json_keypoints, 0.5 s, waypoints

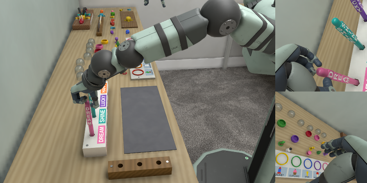R 546 -265 331, 0 0 -100, 97 -26 0, 81, tips 13 -10 103, 18 89 104, 3 90 105, -11 90 102. L 649 396 163, 0 0 -100, -95 31 0, 16, tips 14 -20 90, 14 -59 92, 5 -37 62, -8 -34 55. Base. Camera 361 940 600, 19 -82 -54, -98 -22 -1
{"right": {"points": [545.9, -264.3, 450.8, 497.3, -251.5, 330.8, 594.5, -277.5, 330.8], "thumb": [12.5, -10.3, 103.3], "index": [17.8, 89.0, 104.3], "middle": [3.3, 89.6, 105.3], "ring": [-10.6, 89.9, 102.2]}, "left": {"points": [649.1, 396.7, 283.4, 631.8, 401.7, 163.4, 665.6, 390.8, 163.3], "thumb": [14.2, -19.9, 90.4], "index": [14.1, -59.2, 91.8], "middle": [5.3, -37.0, 62.1], "ring": [-8.5, -33.8, 55.4]}, "base": [0.0, 0.0, 0.000]}

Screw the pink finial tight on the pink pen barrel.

{"right": {"points": [545.7, -264.3, 450.9, 497.1, -251.6, 330.8, 594.3, -277.6, 330.9]}, "left": {"points": [646.6, 394.2, 315.0, 625.5, 400.0, 195.1, 666.8, 387.2, 195.0], "thumb": [13.2, -13.3, 90.4], "index": [13.1, -65.7, 91.3], "middle": [5.4, -37.0, 62.2], "ring": [-8.5, -33.8, 55.5]}, "base": [0.1, -0.1, 0.000]}
